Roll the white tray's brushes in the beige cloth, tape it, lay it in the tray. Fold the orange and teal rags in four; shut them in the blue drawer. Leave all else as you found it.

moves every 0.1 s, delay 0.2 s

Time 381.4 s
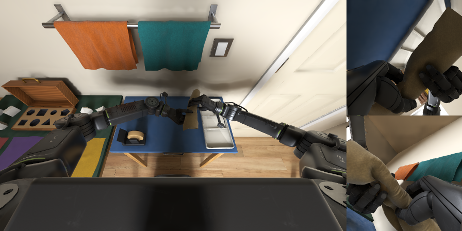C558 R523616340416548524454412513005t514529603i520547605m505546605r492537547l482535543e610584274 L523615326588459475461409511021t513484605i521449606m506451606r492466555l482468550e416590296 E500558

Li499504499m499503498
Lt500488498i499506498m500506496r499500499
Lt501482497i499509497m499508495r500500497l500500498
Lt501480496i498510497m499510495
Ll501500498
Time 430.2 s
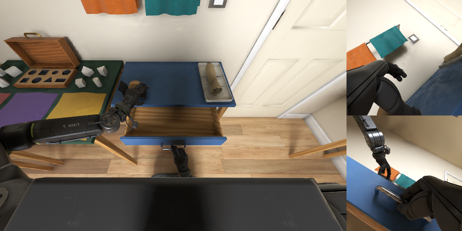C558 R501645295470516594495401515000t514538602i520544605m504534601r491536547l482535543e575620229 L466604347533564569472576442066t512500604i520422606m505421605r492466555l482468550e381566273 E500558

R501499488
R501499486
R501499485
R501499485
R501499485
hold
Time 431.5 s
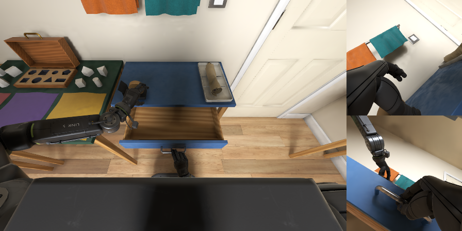C558 R501645291470516594495401515000t514538603i520544606m504534601r491536547l482535543e575620227 L466604347533564569472576442066t512500604i520422606m505421605r492466555l482468550e381566273 E500558

R501499484t506535474i493476487m499489492
R501499483
hold
hold
R501499488t504528482i495480490m499491493
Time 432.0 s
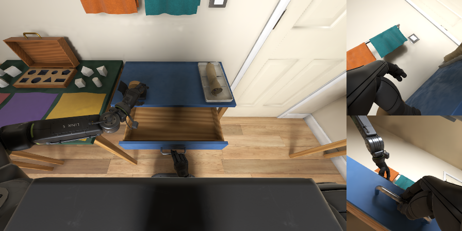C558 R501645289470516594495401515000t514538603i520546606m504535601r491536547l482535543e575620225 L466604346533565569472576442066t512500604i520422606m505421605r492466555l482468550e381566272 E500558

R501499492t501511496i498493498m500497498
R501499495t500499500i500501500m500501500
R501498498t500499500
Rt500499499i500500499m501501499
R501499499t500498499i500501499m500501499
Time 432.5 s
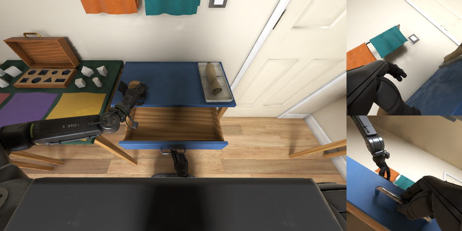C558 R501645289470516594495401515000t514537603i520548607m504537602r491536547l482535543e575620226 L466603347533564569472577442066t512500604i520422606m505421605r492466555l482468550e381566273 E500558

Rt499494500i500506499m500508500r500499501l500500501
Rt498485501i500511499m500519502r500498503l501498502
Rt498481502i499514500m500526502r500500504l500499503
Rt499480501i499515500m501526502r500499503l501498504
Ri500511500m501515502r500499505l500499505
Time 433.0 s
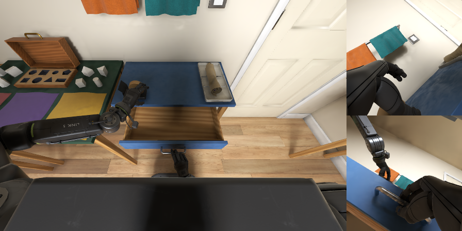C558 R501645290470516594495401515020t513524604i520558605m504554604r492534549l482533544e575620227 L466603347533564569472577442066t512500604i520422606m505421605r492466555l482468550e381566274 E500558

Rr500499504
Rt500497500r500500504
Rm500499500r500500502
hold
Rl501500501
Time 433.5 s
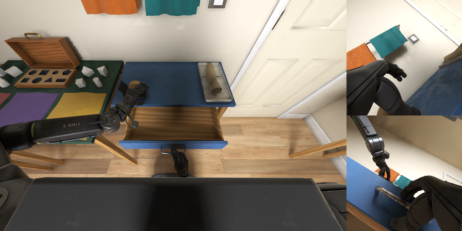C558 R501645290470516594495401515046t513510604i520569605m505568605r492533555l482532550e575620227 L466603347533564569472577442066t512500604i520422606m505421605r492466555l482468550e381566274 E500558

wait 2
R502499493t500498500i500502500m500502500 Lt500495500i500502500m500503500
R505499487 L501497499t500494500i500504500m500505500
R509497481e506495482 L501495499t500494500
R514495479e510492476 L501493499t500496500i500504500m500505500
R518486484498500500500e519488478 L500492499i500504500m500504500
R521477493497499499500e529484485 L500491499i500499500m500501500
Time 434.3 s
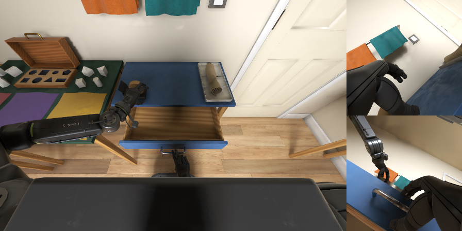C558 R505644284470516594495401515049t513508604i520570605m505570605r492533555l482532550e577618222 L466602347533564569472577442054t513493604i520426606m505427605r492466555l482468550e381566274 E500558

R521469500495499498500 L501491500t500493500i500502500m500502500r500500499
R521466504495498498500 L501491501t500499500m500501500r499500500
R519465504494498498500 L501491501500499500500t500496500m500503500
R520465506494498498500 L501491501t500503500m500501500
R520467509494499498500 L501490501t500502500i500501500
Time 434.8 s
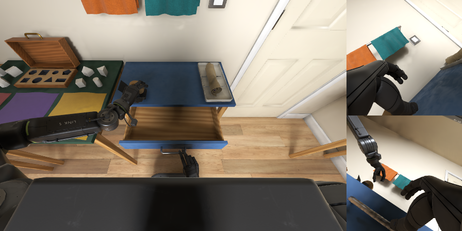C558 R512633284468524592492403522049t513508604i520570605m505570605r492533555l482532550e591610217 L466599348533564569472577442048t513490604i520429606m505430605r491466555l482468550e380564273 E500558

R521469512494499498500 L501488502m500499500r501500500
R521472517494499498500 L501487503501500500500
R520475521494499498500 L502486504
R519477525494500498500 L502486505501499500500
R519479527495500498500 L502486506
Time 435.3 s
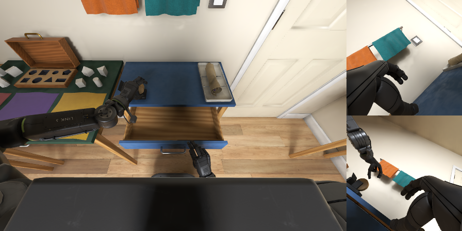C558 R521620290468534588488406532049t513508604i520570605m505570605r492533555l482532550e604601218 L466594349533564569473577442049t512492604i520429606m505430605r492466555l482468550e380563274 E500558

R518480529495500498500 L502487506501499499500
R517480529494500498500e513488509 L502487506
R517481530494500498500e512489509 L503486507
R517481529494500498500 L503485507
R517481530494500497500 L503485507501499500500
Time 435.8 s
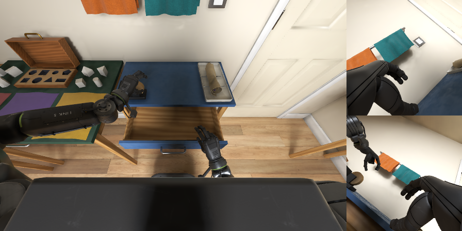C558 R529612303468543584485410541049t513508604i520570605m505570605r492533555l482532550e611595222 L467588352533563570474577442049t512492604i520429606m505430605r492466555l482468550e381561276 E500558

R517481530493500497500 L502484507
R517482530492500497500 L503485508
R517484530491501496500 L503485509500499500500
R517485531491501496500 L504485509
R518486531491501496500 L504484510499499500500e504490510
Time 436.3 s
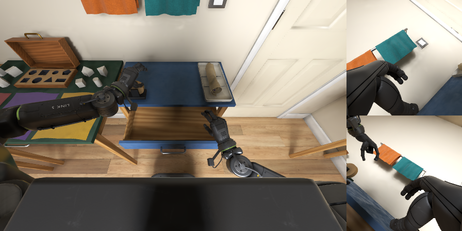C558 R536605316470554579481416550049t513508604i520570605m505570605r492533555l482532550e617589229 L468582356532563571474578443049t512492604i520429606m505430605r492466555l482468550e382559278 E500558

R518486532491500496500 L504484510e504488510
R518486532491501496500 L504483511499499501500e506490511
R516486533491501496500 L505483511e506490511
R515485532491501496500 L505482512499499501500
R514484533491501497500 L505482512
